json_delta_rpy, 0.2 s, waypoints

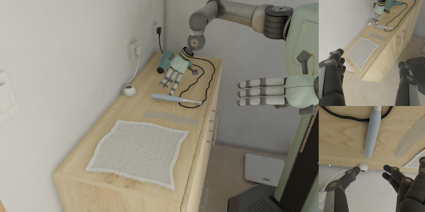R 440 -486 111, 43 -33 -84, 53 85 -7, 56, tips 0 -38 145, 23 103 128, 0 36 146, -23 33 147. L 463 66 305, 16 -81 -56, -90 12 -43, 126, tips 0 76 145, 23 -74 147, 0 -74 147, -23 -74 147. Camera 980 452 655, -40 -75 -53, -88 48 0

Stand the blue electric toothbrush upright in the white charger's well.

{"right": {"position": {"x": -1.3, "y": 1.5, "z": -3.1}, "rotation": {"roll": 1.1, "pitch": 0.5, "yaw": -2.5}, "grip": 0.45, "thumb": {"thumb_x": 0.0, "thumb_y": -0.8, "thumb_z": 0.4}, "index": {"index_x": 0.0, "index_y": -0.2, "index_z": 0.2}, "middle": {"middle_x": 0.0, "middle_y": 0.1, "middle_z": -0.1}, "ring": {"ring_x": 0.0, "ring_y": 0.6, "ring_z": 0.3}}, "left": {"position": {"x": -0.4, "y": -0.1, "z": 0.2}, "rotation": {"roll": 0.0, "pitch": -0.1, "yaw": 0.0}}}
